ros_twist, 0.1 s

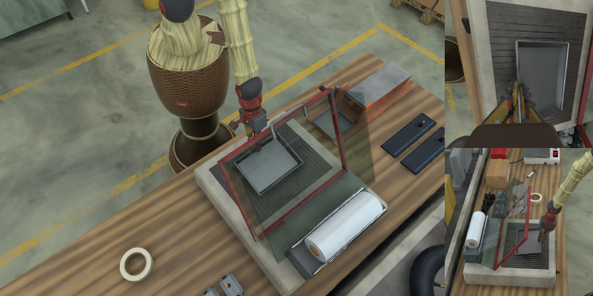R 426 357 157, 18 17 -97, 68 69 25, 4. Camera 985 345 1084, -50 -11 -86, -15 99 -4

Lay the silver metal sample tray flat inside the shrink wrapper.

twist: {linear: {x: 0.002, y: 0.000, z: -0.042}, angular: {x: -0.13, y: 0.08, z: -0.03}}
gripper: {position: 0.000}
